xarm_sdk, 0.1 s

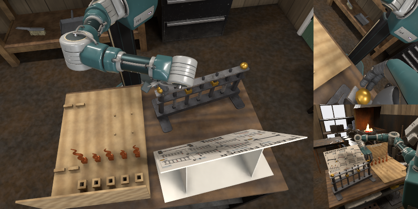R 475 -249 197, 0 0 -100, -95 32 0, 34, tips 14 22 124, 23 71 125, 7 72 125, -10 40 65, -22 40 59. Base. Camera 799 -569 823, -39 36 -85, 72 70 -4
arm.set_servo_cartesian([474.5, -248.6, 196.7, 179.9, -0.1, -108.5])
arm.set_gripper_position(303)
arm.move_thumb(14.4, 22.1, 123.9)
arm.move_index(23.5, 71.1, 125.2)
arm.move_middle(6.7, 71.6, 125.0)
arm.move_ring(-9.5, 40.2, 65.5)
arm.move_little(-21.6, 39.5, 58.9)
base.move(0.0, 0.0, 0.0)

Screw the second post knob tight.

arm.set_servo_cartesian([474.6, -247.9, 196.8, 180.0, -0.2, -108.6])
arm.set_gripper_position(230)
arm.move_thumb(15.4, 26.1, 123.9)
arm.move_index(23.5, 67.1, 125.2)
arm.move_middle(6.7, 66.6, 125.0)
arm.move_ring(-9.6, 40.2, 64.8)
arm.move_little(-21.5, 39.5, 59.0)
